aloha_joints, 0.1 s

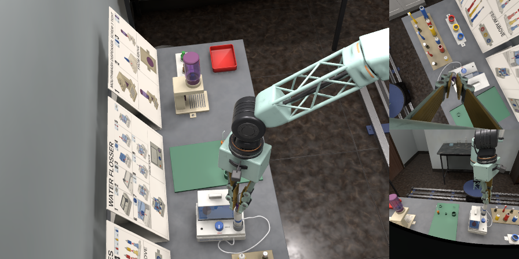R joints 5 54 73 13 48 -70, 1013 -33 205, 10 16 -98, 83 -56 0, 14. Torso joints 216. Camera 1123 667 1546, 0 -59 -81, -99 9 -6
[0.092, 0.945, 1.281, 0.228, 0.842, -1.219, 0.08, 0.216]

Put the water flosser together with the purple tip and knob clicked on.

[0.095, 0.948, 1.287, 0.243, 0.830, -1.234, 0.00, 0.216]
